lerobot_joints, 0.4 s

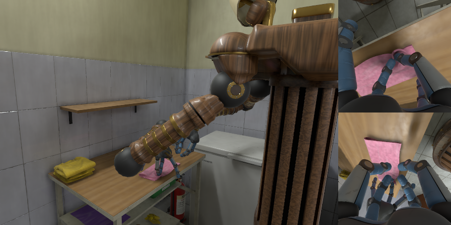R joints 73 74 -117 136 47 -59 -71, 514 -172 103, 32 34 -88, -80 60 -6, 30, tips 0 -25 179, 25 0 179, 0 24 179, -25 0 179. L joints 35 51 -96 112 49 -99 5, 540 21 34, 5 1 -100, -34 94 0, 2, tips 0 12 179, 115 0 177, 0 -9 180, -115 0 177. Torso joints 383. Base. Camera -132 897 592, 56 -81 -17, -82 -58 3
{"right_j1.pos": 73.2, "right_j2.pos": 73.6, "right_j3.pos": -117.3, "right_j4.pos": 136.4, "right_j5.pos": 46.8, "right_j6.pos": -58.5, "right_j7.pos": -71.2, "right_grip.pos": 15, "right_thumb_x.pos": 0.0, "right_thumb_y.pos": -24.7, "right_thumb_z.pos": 178.9, "right_index_x.pos": 24.7, "right_index_y.pos": -0.1, "right_index_z.pos": 178.8, "right_middle_x.pos": 0.2, "right_middle_y.pos": 24.5, "right_middle_z.pos": 178.6, "right_ring_x.pos": -25.0, "right_ring_y.pos": 0.2, "right_ring_z.pos": 178.6, "left_j1.pos": 35.5, "left_j2.pos": 51.2, "left_j3.pos": -95.7, "left_j4.pos": 111.8, "left_j5.pos": 48.8, "left_j6.pos": -99.2, "left_j7.pos": 4.7, "left_grip.pos": 1, "left_thumb_x.pos": 0.0, "left_thumb_y.pos": 12.0, "left_thumb_z.pos": 179.1, "left_index_x.pos": 115.4, "left_index_y.pos": -0.1, "left_index_z.pos": 177.0, "left_middle_x.pos": 0.3, "left_middle_y.pos": -9.2, "left_middle_z.pos": 180.2, "left_ring_x.pos": -115.3, "left_ring_y.pos": 0.1, "left_ring_z.pos": 177.1, "t1.pos": 383.1, "forward.pos": 0.0, "left.pos": 0.0, "turn_left.pos": 0.0}

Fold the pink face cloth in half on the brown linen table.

{"right_j1.pos": 73.2, "right_j2.pos": 73.6, "right_j3.pos": -117.3, "right_j4.pos": 136.4, "right_j5.pos": 46.8, "right_j6.pos": -58.6, "right_j7.pos": -71.2, "right_grip.pos": 15, "right_thumb_x.pos": 0.0, "right_thumb_y.pos": -24.8, "right_thumb_z.pos": 178.4, "right_index_x.pos": 24.5, "right_index_y.pos": -0.1, "right_index_z.pos": 178.8, "right_middle_x.pos": 0.0, "right_middle_y.pos": 24.2, "right_middle_z.pos": 179.5, "right_ring_x.pos": -26.0, "right_ring_y.pos": 0.4, "right_ring_z.pos": 179.1, "left_j1.pos": 34.7, "left_j2.pos": 52.0, "left_j3.pos": -101.6, "left_j4.pos": 116.9, "left_j5.pos": 36.5, "left_j6.pos": -100.6, "left_j7.pos": 11.1, "left_grip.pos": 0, "left_thumb_x.pos": 0.0, "left_thumb_y.pos": 2.2, "left_thumb_z.pos": 173.6, "left_index_x.pos": 115.2, "left_index_y.pos": -0.2, "left_index_z.pos": 177.1, "left_middle_x.pos": -0.3, "left_middle_y.pos": 6.5, "left_middle_z.pos": 170.6, "left_ring_x.pos": -115.0, "left_ring_y.pos": 0.1, "left_ring_z.pos": 177.2, "t1.pos": 383.2, "forward.pos": 0.0, "left.pos": 0.0, "turn_left.pos": 0.0}
